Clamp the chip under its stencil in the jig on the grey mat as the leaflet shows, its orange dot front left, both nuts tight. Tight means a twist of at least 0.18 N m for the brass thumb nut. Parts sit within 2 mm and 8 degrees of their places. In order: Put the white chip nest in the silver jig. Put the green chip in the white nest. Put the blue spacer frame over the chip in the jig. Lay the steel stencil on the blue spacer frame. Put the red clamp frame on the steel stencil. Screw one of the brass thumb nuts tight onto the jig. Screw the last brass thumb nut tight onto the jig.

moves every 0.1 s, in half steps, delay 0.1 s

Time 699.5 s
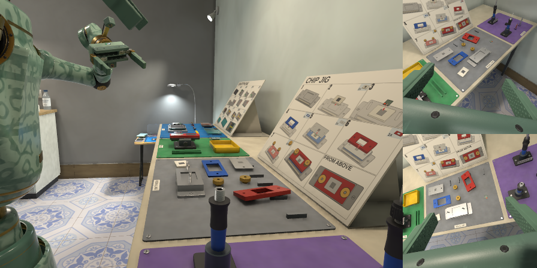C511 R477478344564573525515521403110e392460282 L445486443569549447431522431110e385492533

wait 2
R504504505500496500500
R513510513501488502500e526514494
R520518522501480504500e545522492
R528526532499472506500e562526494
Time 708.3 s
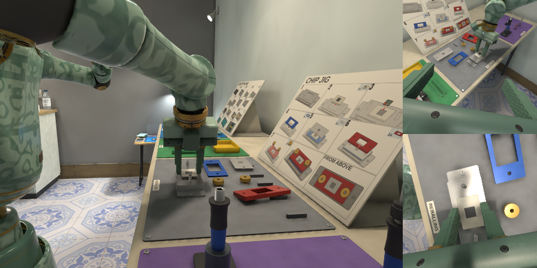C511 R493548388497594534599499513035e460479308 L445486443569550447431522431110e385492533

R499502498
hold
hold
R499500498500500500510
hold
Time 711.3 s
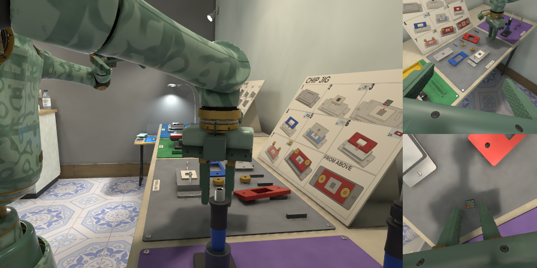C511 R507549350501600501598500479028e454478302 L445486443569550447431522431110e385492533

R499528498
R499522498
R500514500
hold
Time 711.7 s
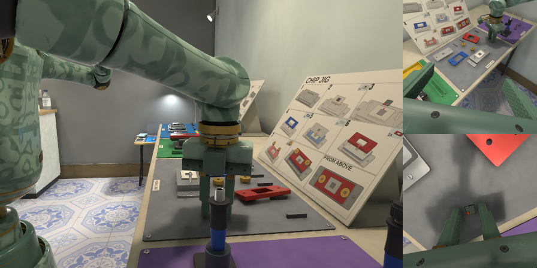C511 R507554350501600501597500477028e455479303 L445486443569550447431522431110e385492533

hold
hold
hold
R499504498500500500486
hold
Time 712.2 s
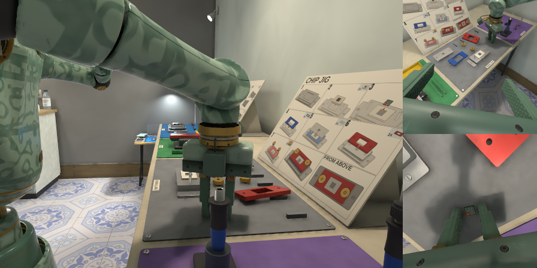C511 R507554350501600501597500477028e455480303 L444486443569549447431522431110e385492533

hold
hold
hold
hold
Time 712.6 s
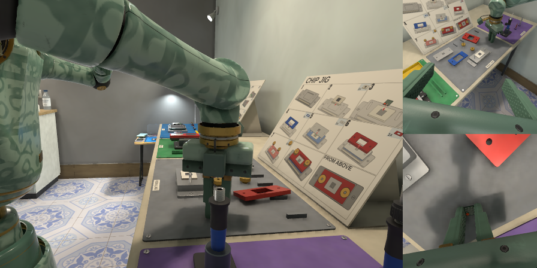C511 R507554350501600501597500477016e455480303 L444486443569549447431522431110e385492533

R498496501
R498484504500504500500
R494466518500518500500
R486454537500534500500e508482507
R478448559500552500500
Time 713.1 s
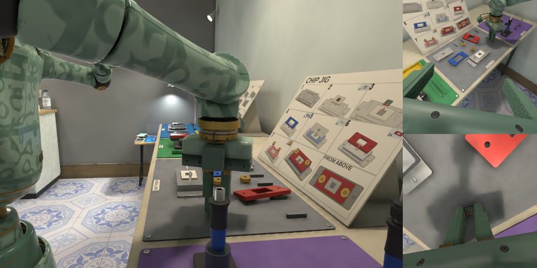C511 R506550353500600501595500468016e455478304 L445486443569550447431522431110e385492533

R473448575500568500500
R469456586500580500500
R467466590500586500500
R468484587500582500500
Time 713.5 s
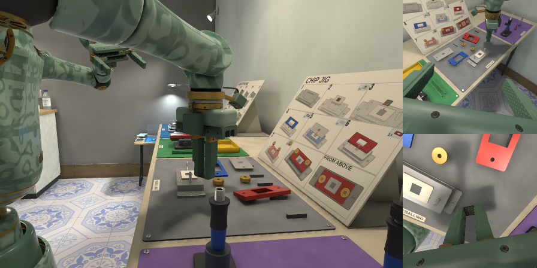C511 R501540367501600501571500430016e459476308 L445486443569549447431522431110e385492533

R470500581500576500500
R476516563502560499500
R483526547503544500500
R492530525501524502500
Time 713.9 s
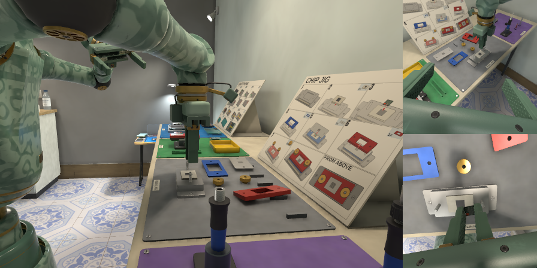C511 R494540384501600500524500403016e466477317 L445486443569550447431522431110e386492533

R498530507500508500500
R500524500
R499516498
R499508498
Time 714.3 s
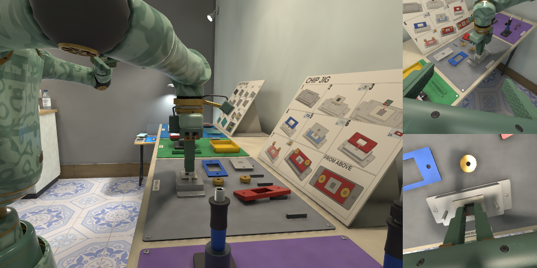C511 R493547388501600500513500401016e468480320 L445486443569550447431522431110e385492533

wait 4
R498500501
hold
R500502500
R500504500
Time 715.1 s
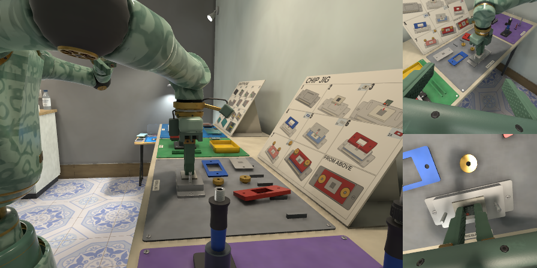C511 R493548388501600501513501401016e468481320 L445486443569550447431522431110e385492533

R499504498
R499502498
hold
hold
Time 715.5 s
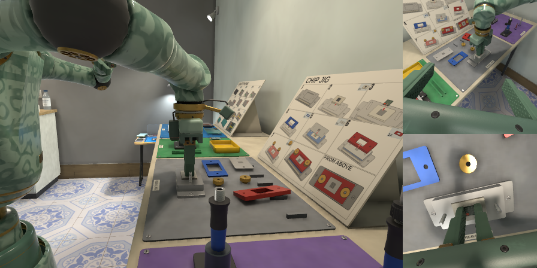C511 R493548388501600501513501401016e468481320 L445486443569549447431522431110e385492533

R498498501
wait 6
R499500498500500500506
hold
hold
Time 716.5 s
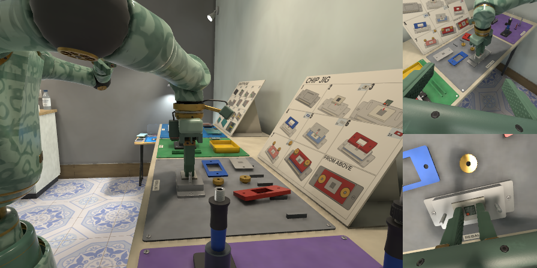C511 R493548388501600501513501401022e468481320 L445486443569549447431522431110e385492533

hold
hold
hold
R500500500
hold
R498500501500500500491
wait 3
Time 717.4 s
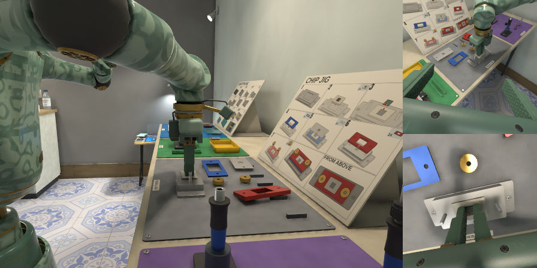C511 R493548388501600501513501401012e468481320 L445486443569549447431522431110e385492533

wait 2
R499492498
R500482500500498500500
R504468505500490497500
R506460511501480494540
R511460520502462490540
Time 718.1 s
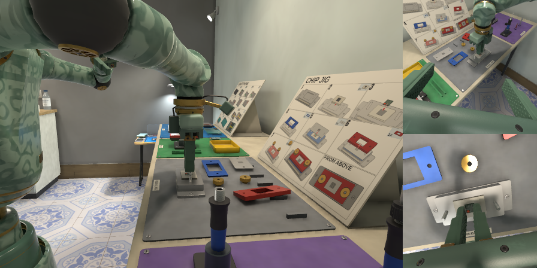C511 R493544388502600501518501402013e468479320 L445486443569550447431522431110e385492533

R518466529506446485539e505478509
R524480537509432482500
R527490543512422483500
R529498546516414482500
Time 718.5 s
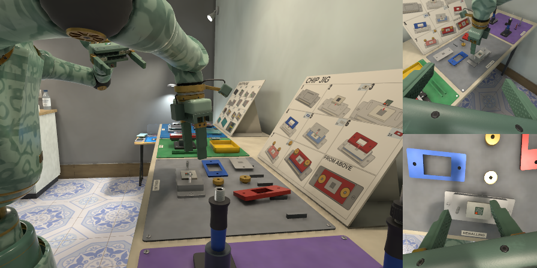C511 R497538394510599507552501415063e469476322 L445486443569549447431522431110e385492533

R532504549520410484500
R530514547523412487500
R528524544522416490500
R526530538521426494500
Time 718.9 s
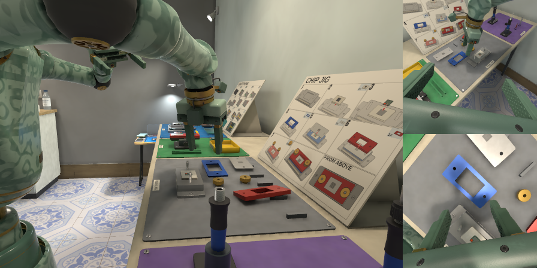C511 R504540406509595530596500472063e470480324 L445486443569550447431522431110e385492533

R522530534519438498500
R516524523513456500500
R510516515510472500500
hold
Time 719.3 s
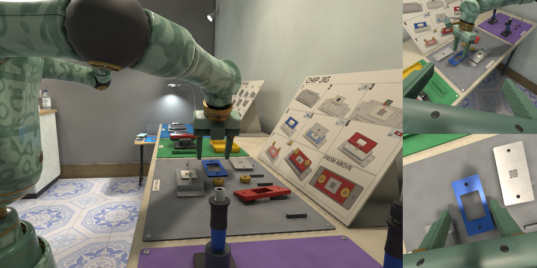C511 R508545412496591541599500510063e472484329 L445486443569550447431522431110e385492533

hold
R499500498500500500500
R500500500
hold
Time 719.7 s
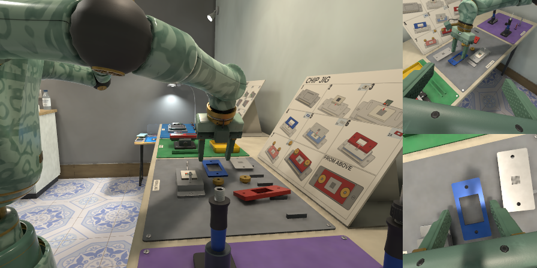C511 R509546413493590543599500516063e472485330 L445486443569549447431522431110e385492533

hold
R498504501
R498510501
R500516503
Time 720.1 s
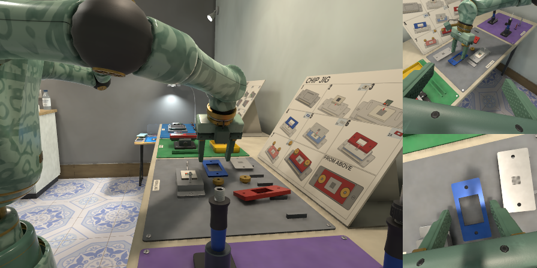C511 R508547413493590543599500516063e472485330 L445486443569549447431522431110e385492533

R498520504
R498518504
R500514503
hold
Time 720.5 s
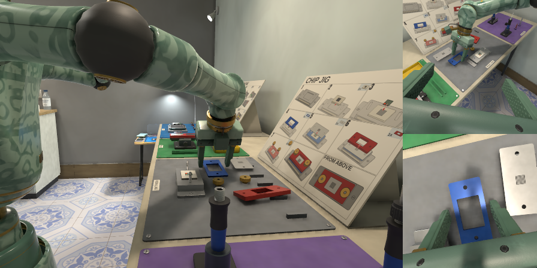C511 R509552414493590543599500516063e472487331 L445486443569550447431522431110e385492533

hold
R497498500500500500485
hold
R500500500
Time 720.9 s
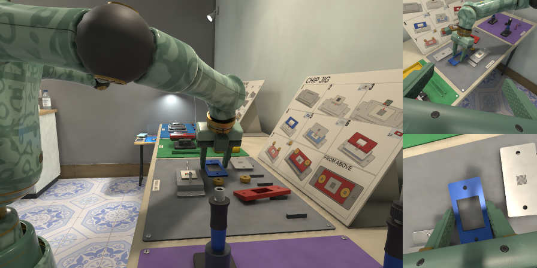C511 R508552414493590543599500516051e472487331 L445486443569549447431522431110e385492533

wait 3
R499492498
R499482498
R497468497
R494458492
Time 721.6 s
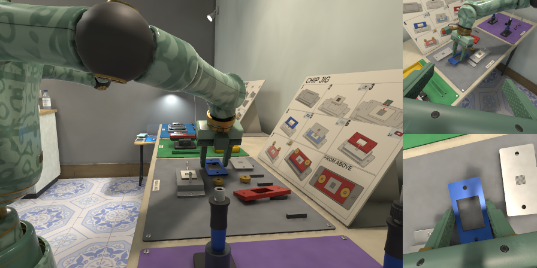C511 R509550414493590543599500516051e472487331 L445486443569550447431522431110e385492533

R484454477497500500500
R471456457494502499500
R458464439494502499500e471470441
R451474429493502501500
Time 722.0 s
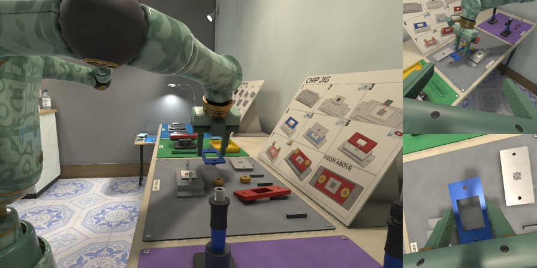C511 R504540407495591541599499515051e468480321 L445486443569549447431522431110e385492533

R450488428493502501500
R453502432493502501500
R466510448
R478514466496500501500
